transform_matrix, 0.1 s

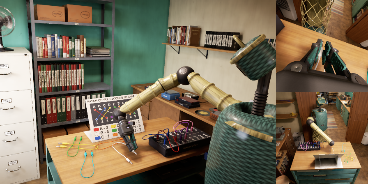R 681 -13 895, -73 18 -66, 24 97 0, 12. Camera -149 907 1575, 64 -72 -26, -74 -67 5
matrix: -0.646 0.235 -0.726 0.681 0.156 0.972 0.176 -0.013 0.747 0.001 -0.665 0.895; gripper: 0.012

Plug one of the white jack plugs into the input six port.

matrix: -0.702 0.227 -0.675 0.705 0.164 0.974 0.157 -0.016 0.693 -0.001 -0.721 0.941; gripper: 0.000
